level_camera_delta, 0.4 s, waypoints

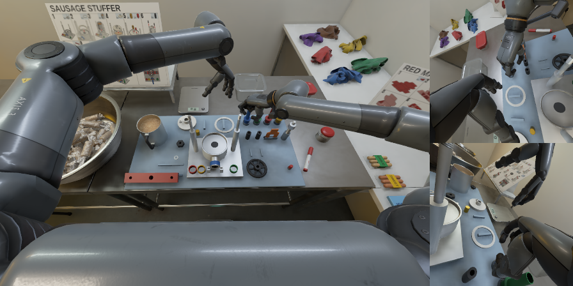R 150 524 465, -11 99 4, -72 -11 69, 12, tips 18 25 107, 25 64 108, 6 44 75, -13 40 66. L 11 420 488, -33 92 -20, -79 -39 -47, 96, tips 17 13 122, 29 -106 123, 6 -107 125, -18 -107 121. Base. Head 0 58. Camera 655, 0 85 52, 100 0 0

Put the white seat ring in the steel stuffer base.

R468540505500500500499t500501500i500501501m500499500r500501500 L500500500t500500500r500500500 B500500500
